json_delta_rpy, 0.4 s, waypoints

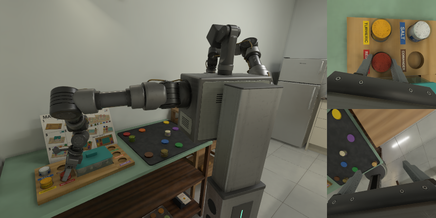R 560 -279 1179, 0 0 -100, 0 -100 0, 110. L 244 731 822, -6 43 -90, 99 13 0, 49. Base. Camera -564 490 1402, 90 -31 -30, -31 -95 3

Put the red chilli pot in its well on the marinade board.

{"right": {"position": {"x": 0.1, "y": -0.4, "z": -0.2}}, "left": {"position": {"x": -0.2, "y": -0.4, "z": -0.2}, "rotation": {"roll": -0.1, "pitch": 0.0, "yaw": -0.5}, "grip": 0.54}, "base": {"forward": 0.0, "left": 0.0, "turn_left": 0.1}}
